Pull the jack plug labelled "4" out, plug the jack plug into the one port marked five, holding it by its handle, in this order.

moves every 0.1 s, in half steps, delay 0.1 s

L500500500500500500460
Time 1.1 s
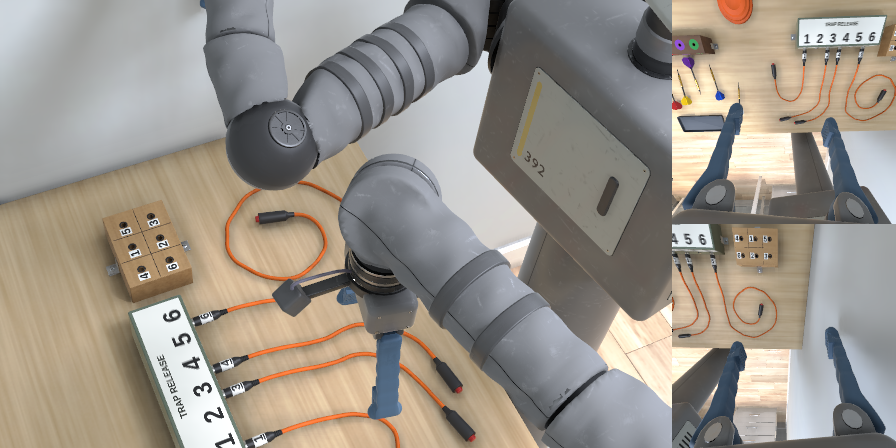C554 R483748507500600500443500582124e496713430 L523746385500600500477500597125e581686325

L492512508499498503460
L480530520499496507460
L461556537499494513460
L446578550500492520460
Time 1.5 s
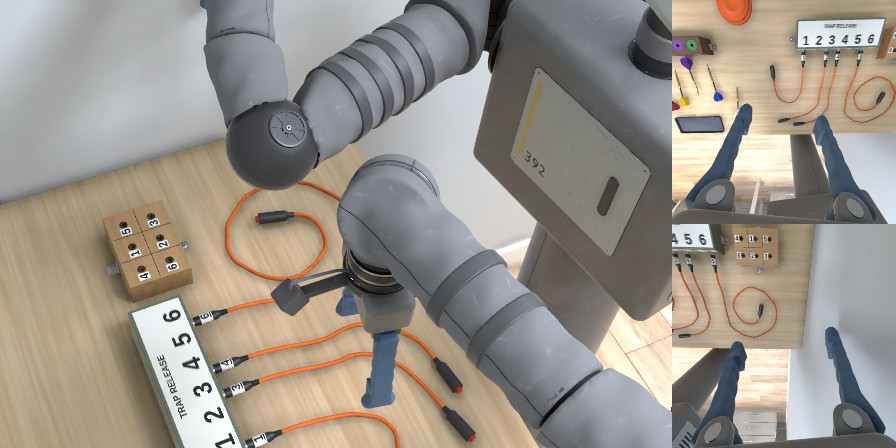C554 R483748507500600500443500582124e496713430 L521749387497600499476500597085e578688326

L435594561500490524460
L431602567499490527460
L428604571498490529461
L427606572498490529500e435576542
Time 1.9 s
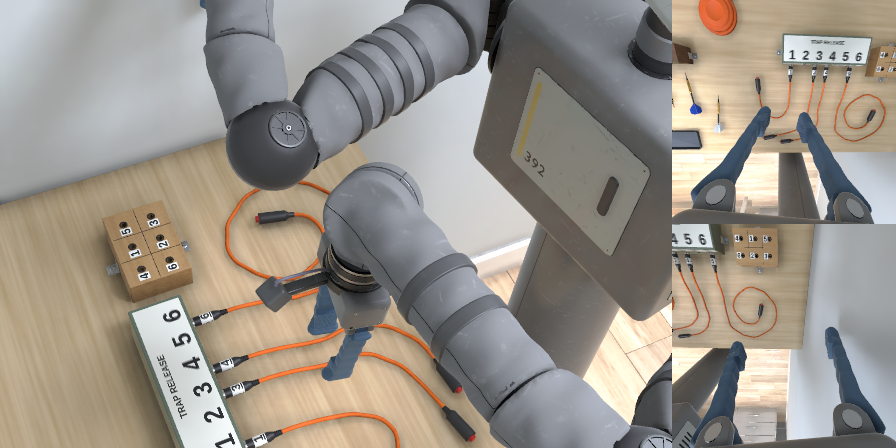C554 R483748507500600500443500582124e496713430 L511763396485599498471498596027e569697330

L426606570499488529500
L426606570499488529500
L426606570500488530500
L428606571498490531500
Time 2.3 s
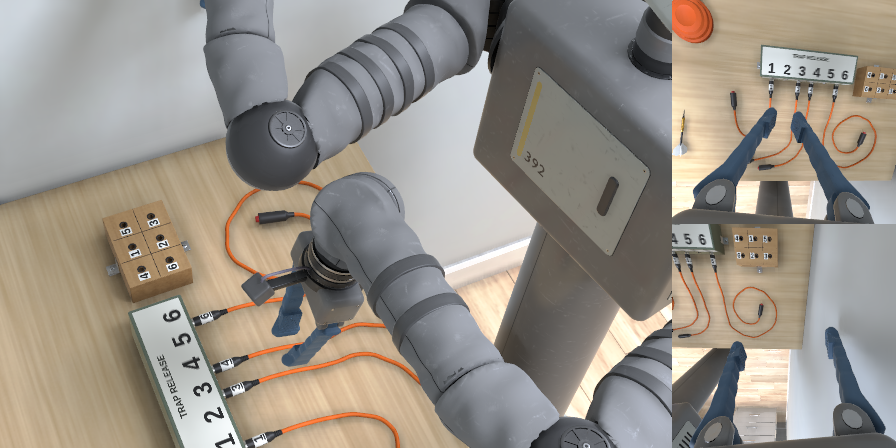C554 R483748507500600500443500582124e496713430 L500779407472596496466494594025e559708337

L429608566498490531500e449586564
L431612561498490529500e454584564
L433618551499488529500e459566566
L439624540499488529500e460542568
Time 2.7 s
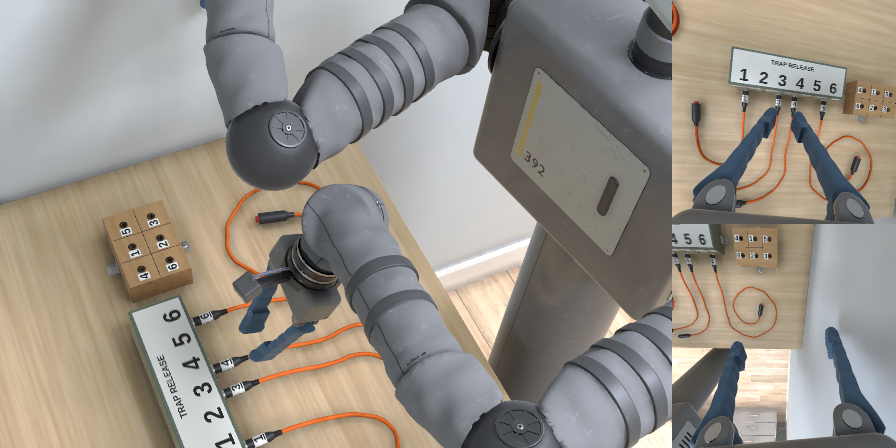C554 R483748507500600500443500582124e496713430 L489796416459591492462490592025e552720347

L449620527500492524500e465524564
L458608514e474526551
L469588505500498509500
L476568500
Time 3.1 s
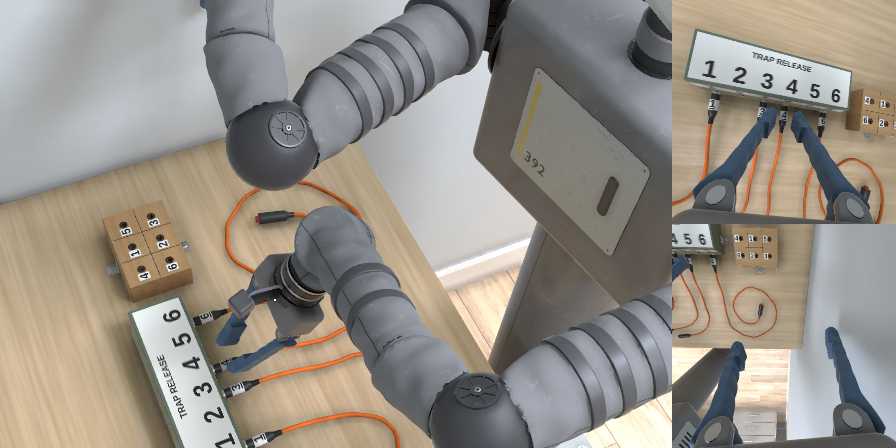C554 R483748507500600500443500582124e496713430 L482813419450586490459487590025e547724356

L485548500
L488532499
hold
L498510501
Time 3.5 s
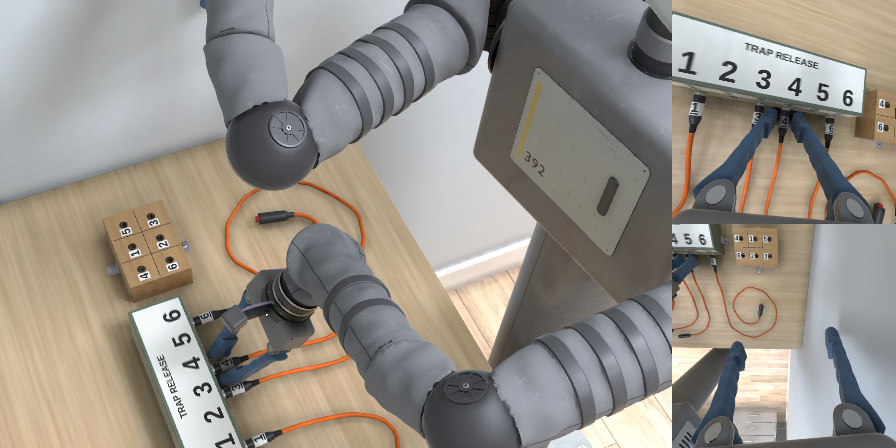C554 R483748507500600500443500582124e496713430 L480819419450586490459486590025e547728358

hold
L500502500
hold
hold
L500500500500500500476
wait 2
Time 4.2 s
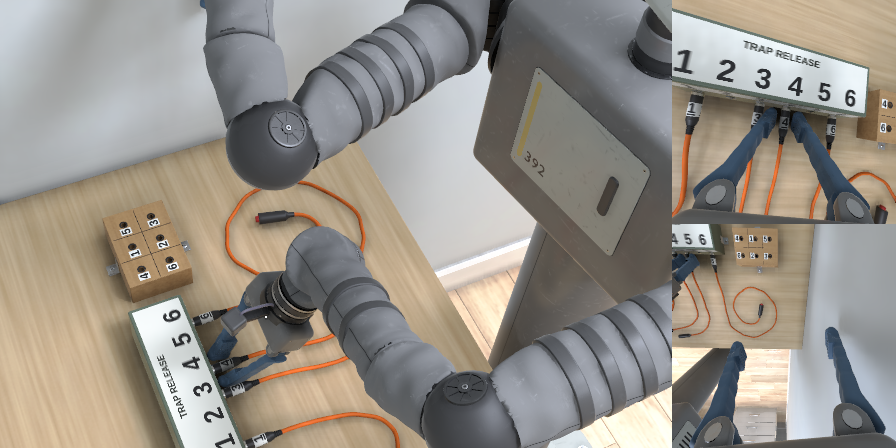C554 R483748507500600500443500582124e496713430 L480820419450586490459486590025e547729358

hold
hold
hold
L502500499
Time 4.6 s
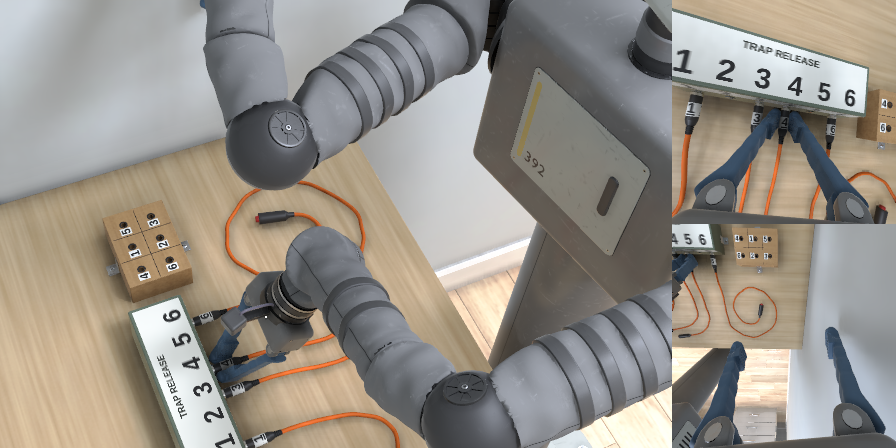C554 R483748507500600500443500582124e496713430 L480820420450586490459486590012e547729358

L508500503
L518500507
L530500513
L543500518
L551500521
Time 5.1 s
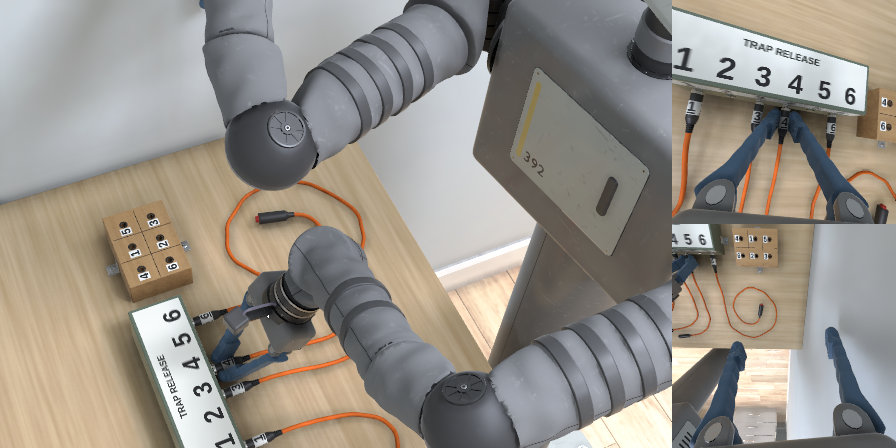C554 R482748507500600500443500582124e496713430 L481820420449585490459486590012e547729358

L550498524
L537500530
L516500537
L497500552
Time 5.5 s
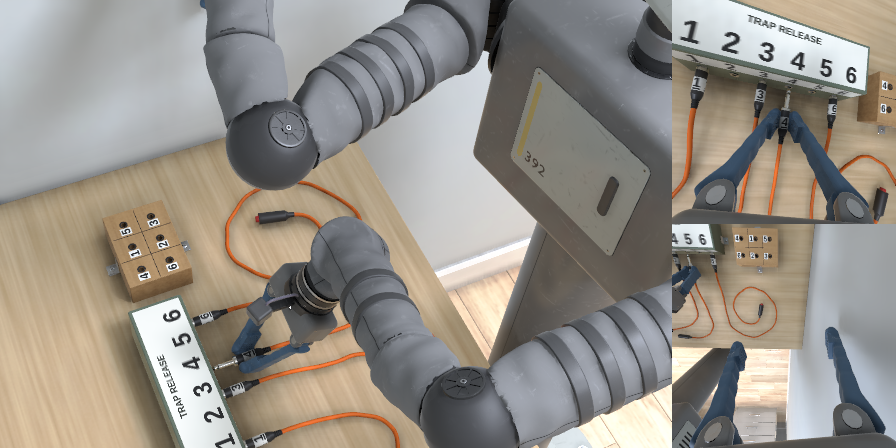C554 R483748507500600500443500582124e496713430 L488820424449586490459486590012e546728360

L481500561
L476500550
L481500530
L488498512
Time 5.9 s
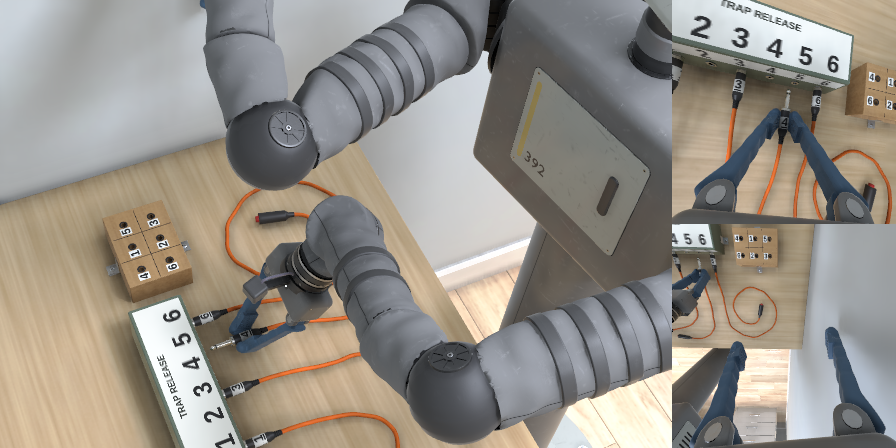C554 R483748507500600500443500582124e496713430 L485820432450586490459487590012e543729367

hold
hold
hold
hold
